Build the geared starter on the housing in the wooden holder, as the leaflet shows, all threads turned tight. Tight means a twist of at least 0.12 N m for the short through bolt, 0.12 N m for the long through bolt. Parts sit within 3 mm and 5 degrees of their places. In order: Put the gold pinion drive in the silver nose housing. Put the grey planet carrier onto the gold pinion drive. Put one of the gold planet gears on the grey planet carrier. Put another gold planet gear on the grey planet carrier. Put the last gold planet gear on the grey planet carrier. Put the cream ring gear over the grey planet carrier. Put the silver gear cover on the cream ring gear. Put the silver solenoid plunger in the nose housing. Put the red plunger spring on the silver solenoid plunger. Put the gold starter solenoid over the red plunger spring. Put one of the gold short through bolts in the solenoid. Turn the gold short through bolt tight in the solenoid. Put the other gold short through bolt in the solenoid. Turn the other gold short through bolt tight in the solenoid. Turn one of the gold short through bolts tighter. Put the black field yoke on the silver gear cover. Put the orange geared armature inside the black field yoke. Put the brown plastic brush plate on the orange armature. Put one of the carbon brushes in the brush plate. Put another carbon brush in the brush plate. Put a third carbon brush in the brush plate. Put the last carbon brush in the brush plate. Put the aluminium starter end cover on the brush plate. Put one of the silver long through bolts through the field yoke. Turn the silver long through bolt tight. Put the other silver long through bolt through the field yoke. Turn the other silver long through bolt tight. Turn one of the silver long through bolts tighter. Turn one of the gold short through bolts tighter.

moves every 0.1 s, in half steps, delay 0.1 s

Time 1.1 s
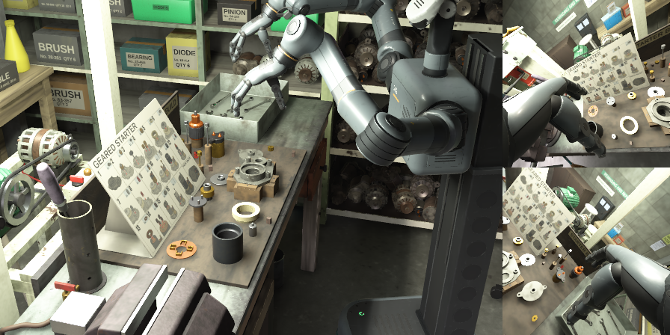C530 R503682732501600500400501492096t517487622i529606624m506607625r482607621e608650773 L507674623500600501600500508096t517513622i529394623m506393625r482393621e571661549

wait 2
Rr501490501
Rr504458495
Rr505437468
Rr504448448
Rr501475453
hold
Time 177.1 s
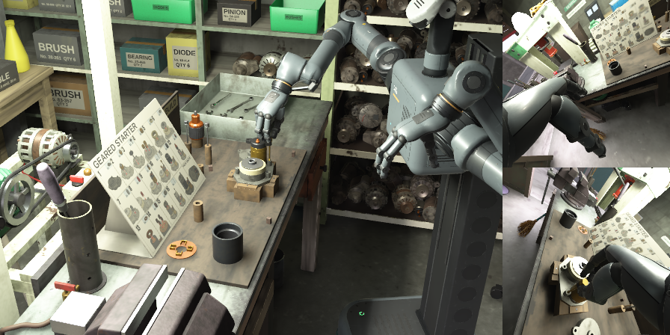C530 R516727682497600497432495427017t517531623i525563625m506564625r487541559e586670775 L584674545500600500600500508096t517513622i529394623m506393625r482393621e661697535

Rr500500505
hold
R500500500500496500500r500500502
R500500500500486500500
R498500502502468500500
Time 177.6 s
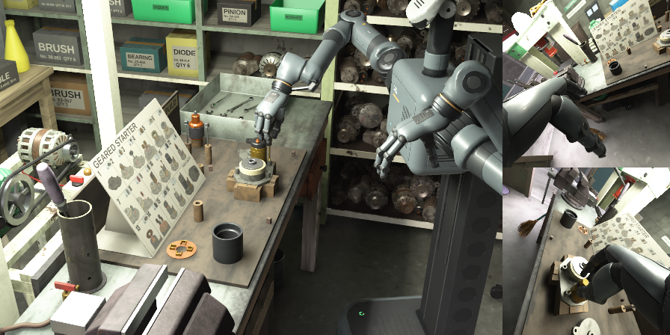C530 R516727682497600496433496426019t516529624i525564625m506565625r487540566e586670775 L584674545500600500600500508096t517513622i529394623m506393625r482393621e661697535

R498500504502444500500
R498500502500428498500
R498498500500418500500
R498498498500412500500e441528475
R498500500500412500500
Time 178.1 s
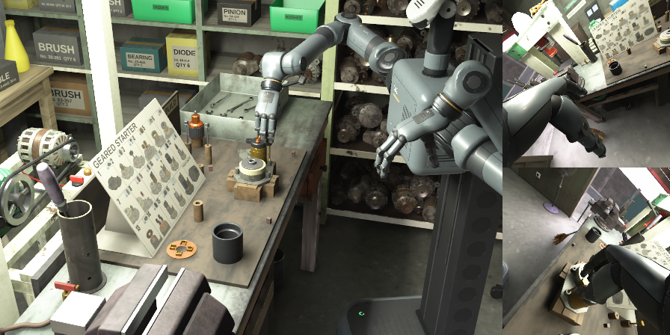C530 R516727683499600496479496402020t516529624i525564625m506565625r487540566e580672773 L584674545500600500600500508096t517513622i529394623m506393625r482393621e661697535

R496500500500412500500
R496500500502410500500
R496500502502414500500
R498502502502432498500e446516455
R500502500502454498500
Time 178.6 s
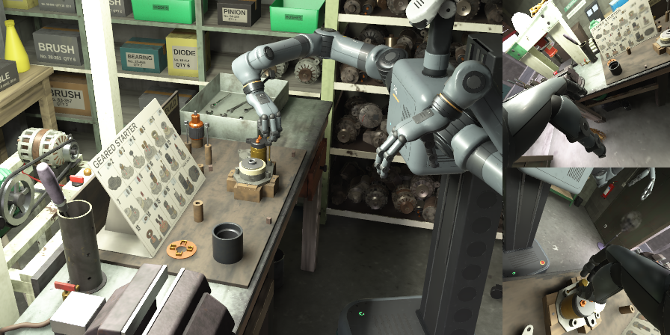C530 R515727683502600496556496417020t516529624i525564625m506565625r487540566e563682762 L584674545500600500600500508096t517513622i529394623m506393625r482393621e661697535

R500500500502476500500
hold
hold
hold
hold
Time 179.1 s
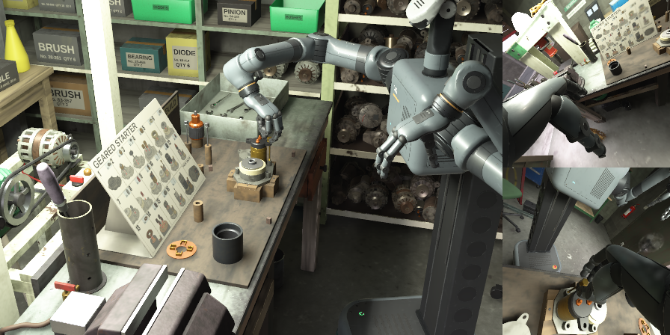C530 R515727683504600497573496432020t516529624i525564625m506565625r487540566e558683757 L584674545500600500600500508096t517513622i529394623m506393625r482393621e661697535

hold
hold
hold
R500502500
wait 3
Rt500505500i500496500m500496500
Rt500507500i499494500m500494500
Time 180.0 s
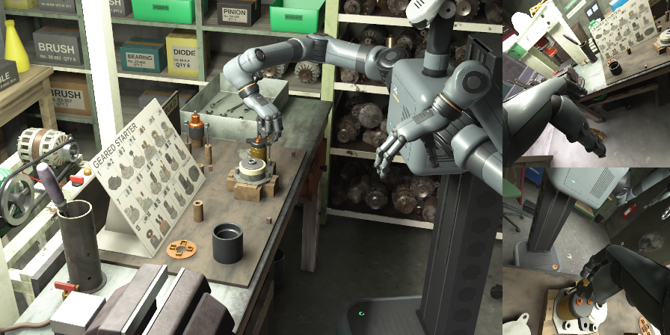C530 R515727683504600498573496431019t516529624i525564625m506565625r487540566e558683757 L584674545500600500600500508096t517513622i529394623m506393625r482393621e661697535

R500500502
R500500502500502500500t500506500i499494500m500494500
R500500500500512500500t501502499i500497499m500498499
R500500500500526500500t501507498i500495498m500496498r500500499
R502500500500552500500t502512496i500494498m500495497r500500497
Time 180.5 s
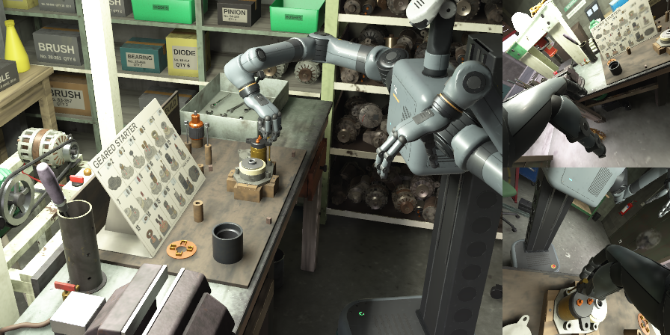C530 R515727683504600497568496427009t516534624i525559625m506559625r487540566e558682758 L584674545500600501600500508096t517513622i529394623m506393625r482393621e661697535

R502500500500574500500t502515495i499493498m500494497
R504498500498586502500r500500497e567466552
R504498500498588502500t502515495i499492497m500494497r500500497
R502498498500588500500
R502500498500586500500r500500497
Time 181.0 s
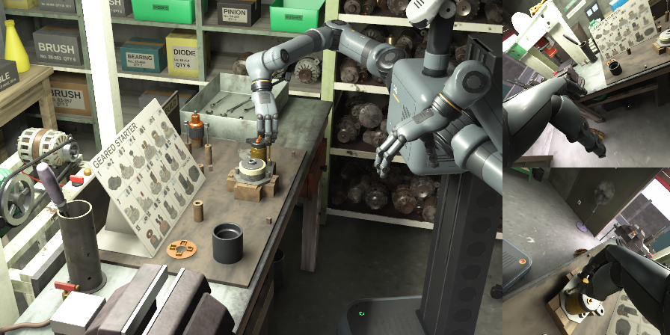C530 R516728683501600496504496400007t516536624i525559625m506559625r487540562e573676769 L584674546500600501600500508096t517513622i529394623m506393625r482393621e661697535

R502500500500584502500
R502498498498580500500r500500497
R502498498498568500500
R500498498498552500500
R500498498498530500500r500501499
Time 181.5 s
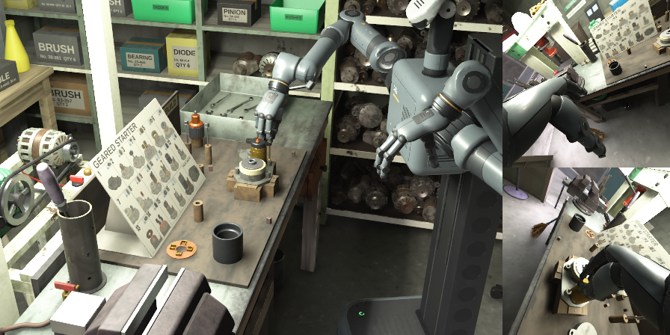C530 R516728683498600497439497421007t516536624i525559625m506559624r487540558e585669775 L584674545500600500600500508096t517513622i529394623m506393625r482393621e661697535

hold
R500498498500502502500
Rr500501499
hold
Rt503512496i499494498m500494498r500501499
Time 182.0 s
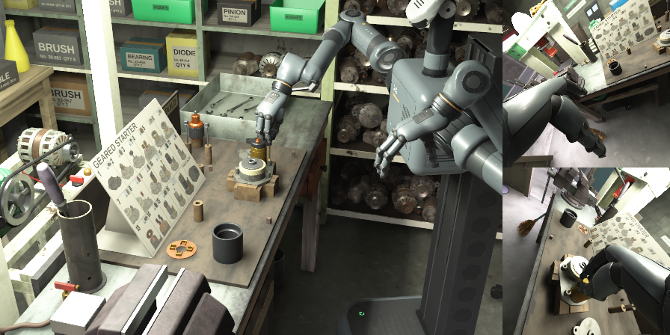C530 R516728682497600497432496427007t516536624i525559625m506559624r487542557e586669775 L584674546500600500600500508096t517513622i529394623m506393625r482393621e661697535

Rt501505498i500497499m500498499
Rt500499500i500501500m500501500r500499501
hold
R500498500t500499500i500502500m500502500
Rt500499500i500503500m500503500
Rt500496500i500505500m500505500
Rt501495500m500504500r500499504
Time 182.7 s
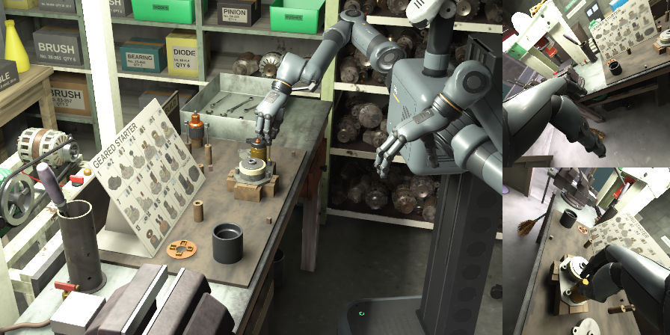C530 R516727682497600497432496427013t516532624i525562625m506562625r487541558e586669775 L584674545500600500600500508096t517513622i529394623m506393625r482393621e661697535

Rt501497500m500502500r500499505
Rr500499506
Rr500500505
Rr500500504
hold
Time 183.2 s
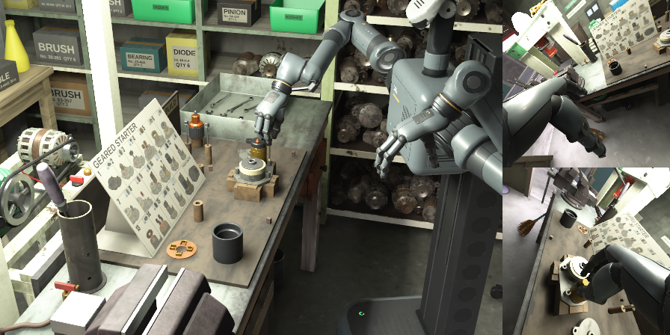C530 R516727682497600497432496427020t516529624i525565625m506565625r487540565e586669775 L584674545500600500600500508096t517513622i529394623m506393625r482393621e661697535

R500500500500490500500
R500500500500478498500
R498500502502456498500
R498500504502436500500
R498500502500422500500
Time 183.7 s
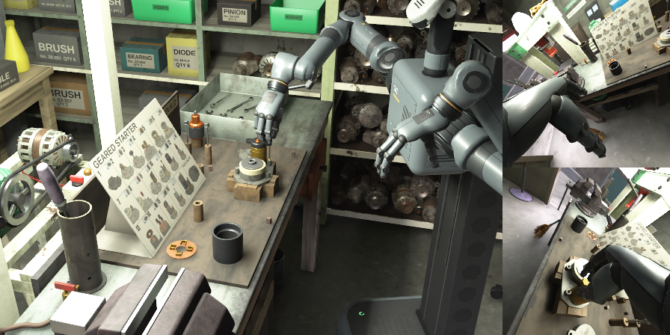C530 R516727683499600497451497413020t516529624i525565625m506565625r487540566e585669774 L584674545500600500600500508096t517513622i529394623m506393625r482393621e661697535

R498500500498414500500e448522479
R498498498498410500500
R498498500500412500500
R496500500502412500500
R496502500502412500500
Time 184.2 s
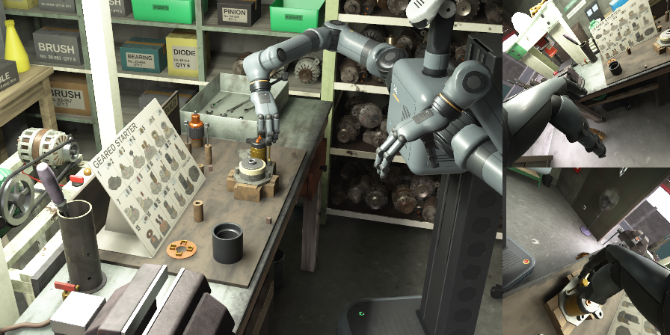C530 R516727683501600496535496406020t516529624i525565625m506565625r487540566e568678766 L584674545500600500600500508096t517513622i529394623m506393625r482393621e661697535

R498502502502422500500e437522450
R498502502502440500500
R498500502502464500500
hold
hold
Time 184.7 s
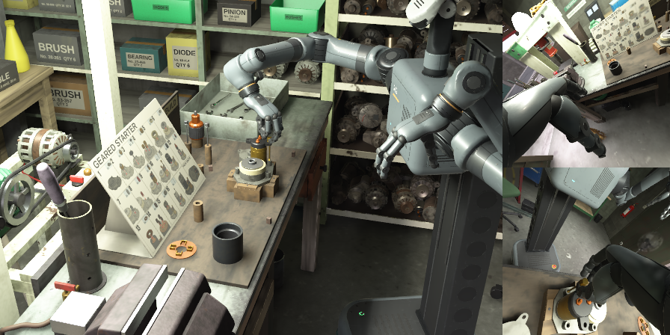C530 R515727683503600497573496432020t516529624i525565625m506565625r487540566e558682758 L584674545500600500600500508096t517513622i529394623m506393625r482393621e661697535

hold
hold
Rt500502500i500499500m500499500
Rt500507500i499494500m500495500
R502500500m500495500
Rt500506500i499494500m500495500
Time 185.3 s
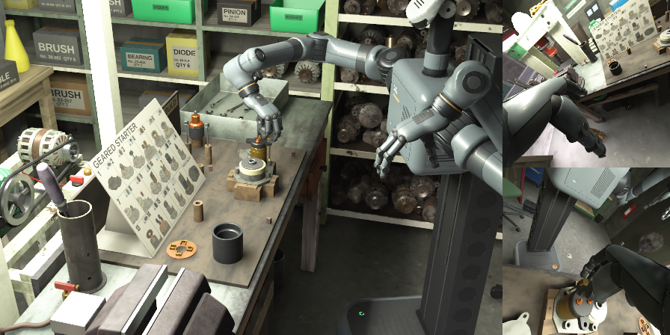C530 R515727683503600497573496432014t516532624i525562625m506562625r487540566e558682757 L584674545500600501600500508096t517513622i529394623m506393625r482393621e661697535

R500502500500502500500t500506500i500499500m500499500
R500502500500512500500t501502499i500498499m500499499
R500500500500526500500t501507497i500495498m500497498r500500499
R502500500500552500500t501510496i499493498m500495498r500500497
R502498500500576500500e557472549
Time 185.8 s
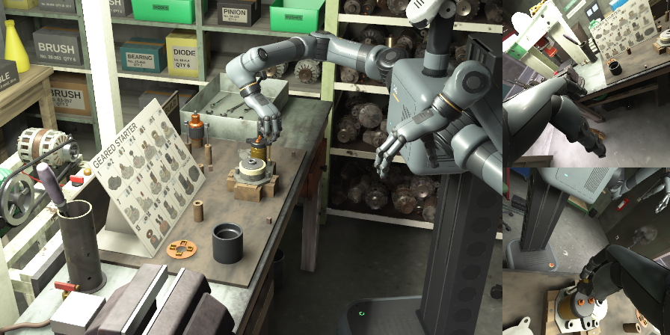C530 R515728683503600497562496422008t517536624i525560625m506559624r487540566e560682759 L584674545500600500600500508096t517513622i529394623m506393625r482393621e661697535

R504498500498586500500r500500497
R504498498498586500500r500500497
R502498498500588500500t502511497i499494498
R502500500500588500500t502513496i499493498m500496498r500500497
R502500500500584502500r500500497
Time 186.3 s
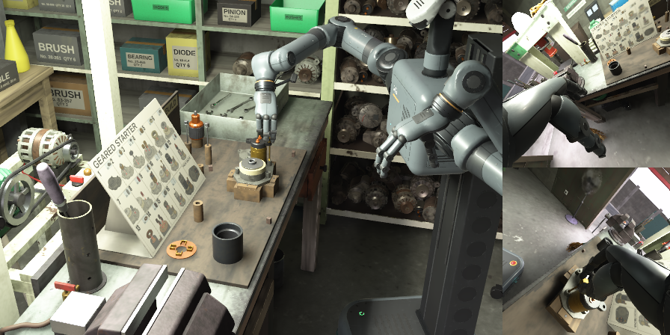C530 R516728683500600497488497401006t516536623i525559625m506558624r487540561e576674771 L584674546500600501600500508096t517513622i529394623m506393625r482393621e661697535

R502500498498580502500t502513496m500495498
R500498498498568500500t502512496i499492497r500501498
R500498498498552500500
R500498498498530500500
Rr500501499
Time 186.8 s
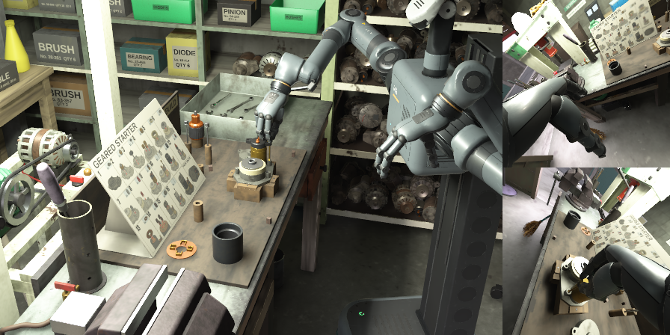C530 R516728682497600497434496425006t516537623i525558625m506558624r487541558e586669775 L584674545500600500600500508096t517513622i529394623m506393625r482393621e661697535

R500498498500502500500
hold
hold
Rt503511496i500494498m500496498r500501499
Rt501505498i500498499m500498499r500501500
R500498500t500499500i500501500m500501500r500499500
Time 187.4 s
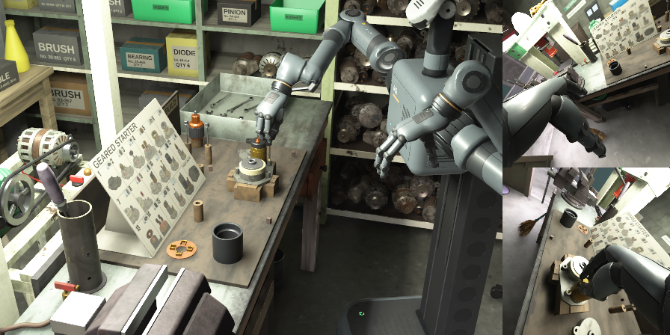C530 R516728682498600497432496427006t516536623i525558625m506558624r486542557e586669775 L584674546500600500600500508096t517513622i529394623m506393625r482393621e661697535

Ri500501500r500499501
Rt500499500i500502500m500502500
Rt500498500i500502500m500503500
Rt500495500i500504500m500505500
R500500500t501495500i500504500m500506500r500499504
Rm500503500r500499505
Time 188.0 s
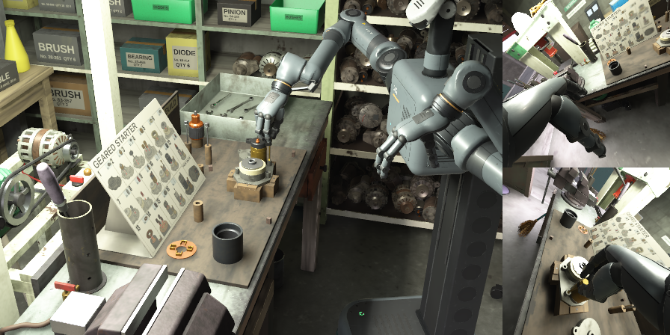C530 R516727682497600497432496427013t516533624i525562625m506562624r487542557e586669775 L584674545500600500600500508096t517513622i529394623m506393625r482393621e661697535

Rr500498506
Rm500499500r500500505
Rr500500504
hold
R500500500500490500500
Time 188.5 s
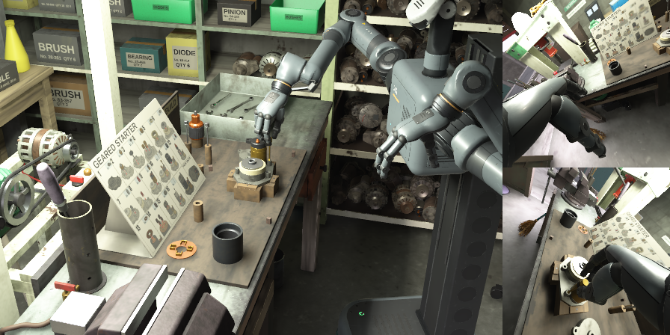C530 R516727682497600497432496427020t517529624i525565625m506565624r487540565e586669775 L584674545500600500600500508096t517513622i529394623m506393625r482393621e661697535

R500500502500478500500r500500501
R498500502502456500500
R498500502502436500500
R498500500500422500500e462508485
R498500500498414500500
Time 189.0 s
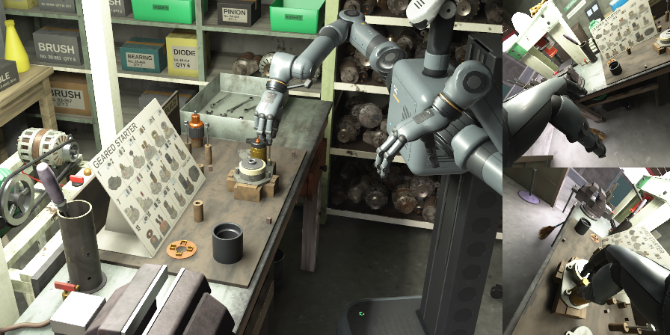C530 R516728683499600497463497407020t517529624i525565625m506565624r487540567e582670773 L584674545500600500600500508096t517513622i529394623m506393625r482393621e661697535

R498498500500410500500
R498500500500410498500
R496500500500412498500
R496500500502412500500e427530447
R496500502502422500500
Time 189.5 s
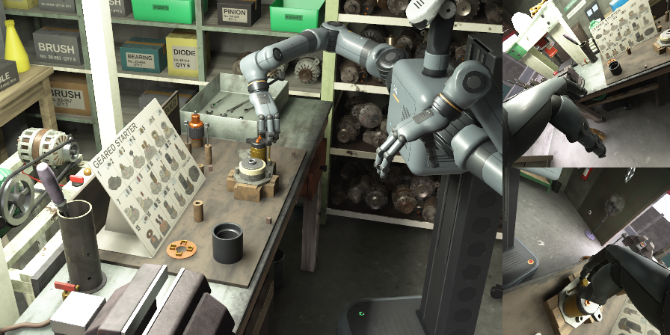C530 R516727683502600495535495406020t517529624i525565625m506565624r487540567e568678766 L584674545500600500600500508096t517513622i529394623m506393625r482393621e661697535

R498502502502442500500
R500502502502464500500
hold
hold
hold
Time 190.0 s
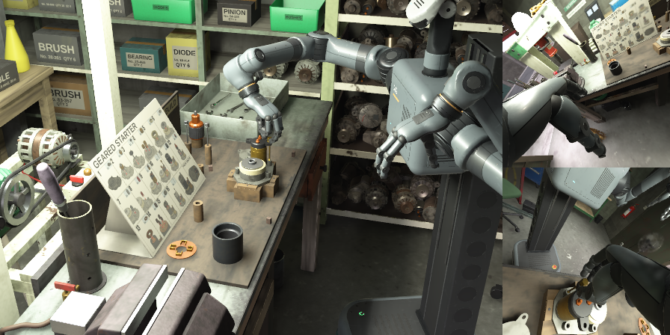C530 R515727683504600497573495432020t517529624i525565625m506565624r487540567e558681757 L584674545500600500600500508096t517513622i529394623m506393625r482393621e661697535

hold
Rt500501500i500499500
Rt500505500i499495500m500496500
hold
Rt500505500i499494500m500495500
Rt500505500i499494500m500495500
R500500500500510500500t500505500i500499500m500500501
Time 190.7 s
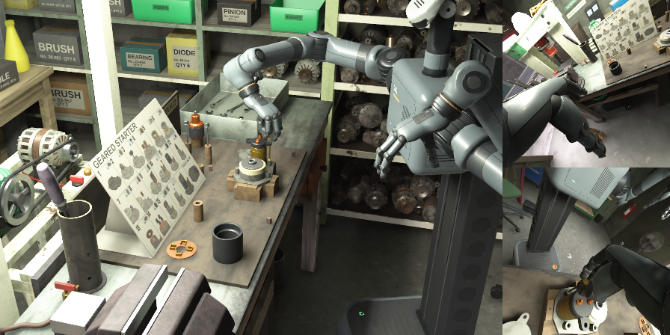C530 R515727683504600497573496431010t517534624i525560625m506561625r487540567e558681757 L584674545500600500600500508096t517513622i529394623m506393625r482393621e661697535

R500502500500526500500t500502499i500497499m500499499
R500502500500554500500t501507497i500495498m500497498r500500499
R502500500500576500500t501511496i499492497m500494497r500500497e557472549
R504498500498586502500
R504498498498588502500t502511496m500494497r500500497
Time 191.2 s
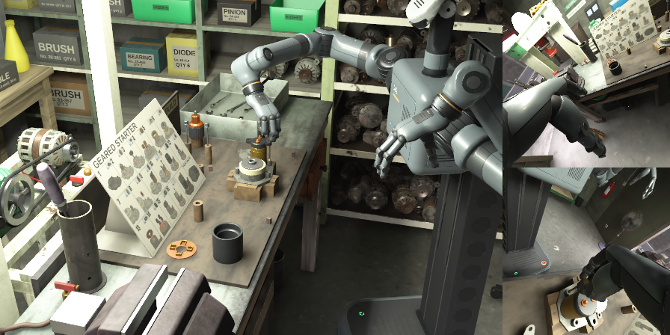C530 R516728683503600497543496410007t517536623i525558625m506560624r487540566e565678764 L584674545500600501600500508096t517513622i529394623m506393625r482393621e661697535

R502498498498588500500r500500497
R500500500500586500500r500500497
R500498500500584500500m500494498r500500497
R500498498498582500500r500500497
R502498498498568500500
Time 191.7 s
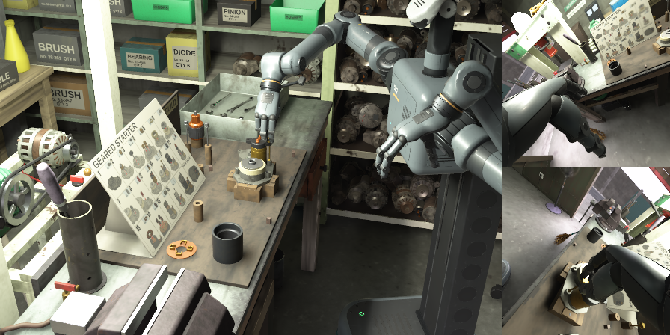C530 R516728683499600497458497409006t517536623i524558625m506559624r487540560e584669774 L584674545500600501600500508096t517513622i529394623m506393625r482393621e661697535

R500498498498552502500r500501498
R500498498498530502500
hold
R500498500500502500500r500501499
hold
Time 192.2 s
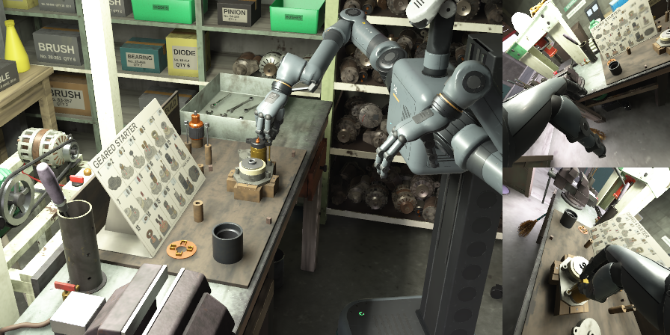C530 R516728682497600497432495427006t517536623i524557624m506559624r487541558e586668775 L584674545500600500600500508096t517513622i529394623m506393625r482393621e661697535

Rt502509497i500495498m500495498r500501499
Rt501504499i500498499m500498499
Rt500499500i500501500m500501500r500499501
Rt500499500i500501500
R500498500t500498500i500502500m500502500
Rt500498500i500502500m500502500
Rt500497500i500504500m500504500
Rm500503500
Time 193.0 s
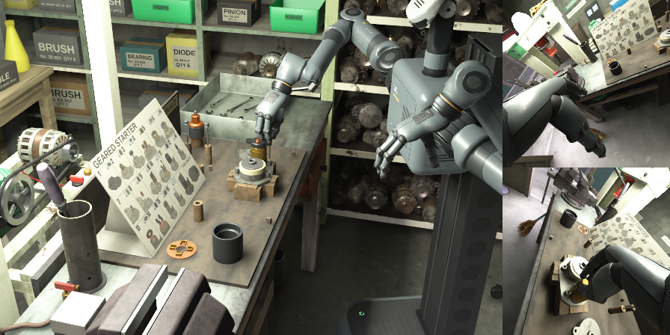C530 R516727682497600497432496427012t516533623i525560625m506562625r487541558e586668775 L584674545500600500600500508096t517513622i529394623m506393625r482393621e661697535

Rt500498500i500504500r500499503
Rt500498500r500499506
hold
Rr500500505
Rr500500503
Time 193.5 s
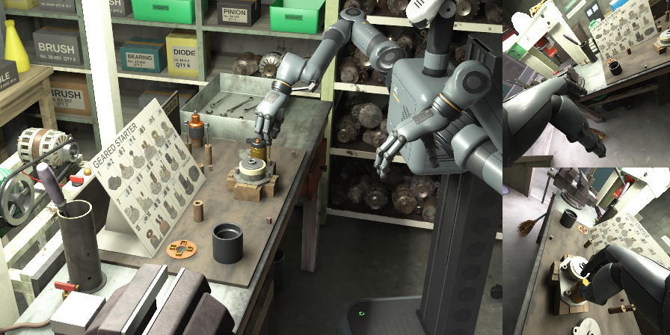C530 R516727682497600497432496427018t516530623i525565625m506564625r487540564e586668775 L584674545500600500600500508096t517513622i529394623m506393625r482393621e661697535

R500500500500492500500
R500500500500478500500r500500501
R498500502502456500500r500500501
R498502504502434500500t501499501
R498500502500422500500
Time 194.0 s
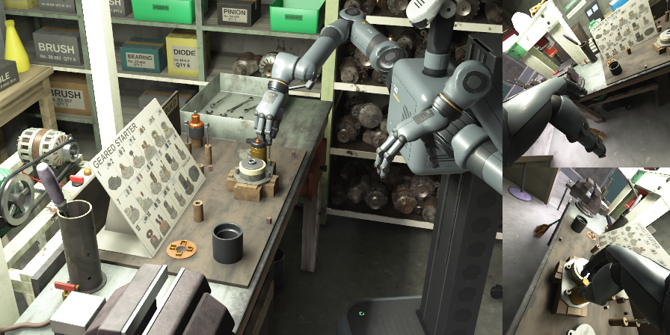C530 R516728683498600497451497413019t516530623i525565625m506564625r487540566e585668774 L584674545500600500600500508096t517513622i529394623m506393625r482393621e661697535

R498498500500414500500e448520479
R498498498500412498500
R498500498500410498500
R496500500500410500500
R496502502502412500500e427530447
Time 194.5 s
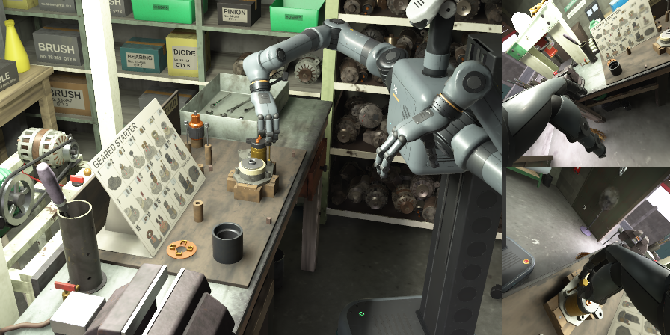C530 R516727683501600496528495404020t517529624i525565625m506564625r487540567e572675768 L584674545500600500600500508096t517513622i529394623m506393625r482393621e661697535

R498502502502424500500
R498500500502442500500
R498500500502464500500
R500500502
R502502502502496500500
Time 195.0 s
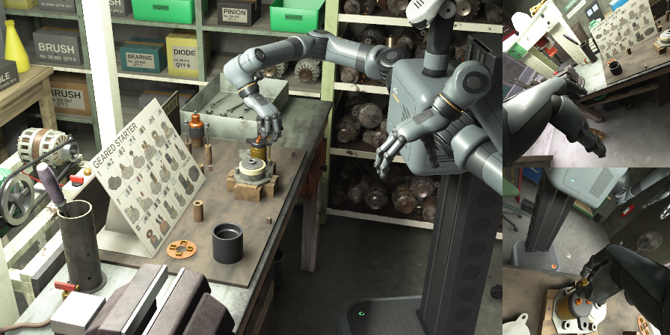C530 R515727683503600497573496431020t517529624i525565625m506564625r487540567e558680758 L584674545500600501600500508096t517513622i529394623m506393625r482393621e661697535

hold
hold
Rt500502500
Rt500506500i500495500m500495500
R500500502
Rt500506500i500495500m500495500
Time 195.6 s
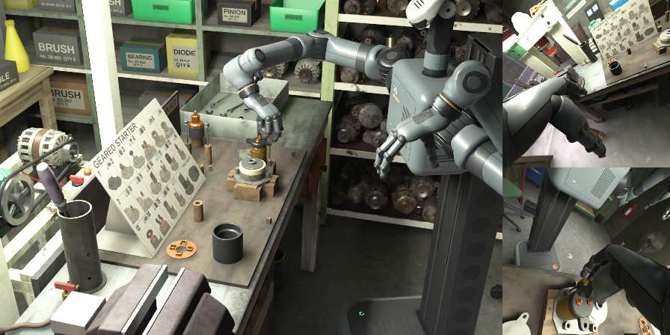C530 R515728683503600498573496432014t517532624i525563625m506562625r487540567e558681757 L584674545500600501600500508096t517513622i529394623m506393625r482393621e661697535

R500500500500502500500t500506500i500495500m500495500
R500500500500512500500t500502500i500499500m500499500
R500500500500528500500t500506498i500497499m500498499r500500499
R502500500500552500500t501511496i500495498m500496497r500500497e540482536
R502500500498574500500t501514495i499493498m500494497
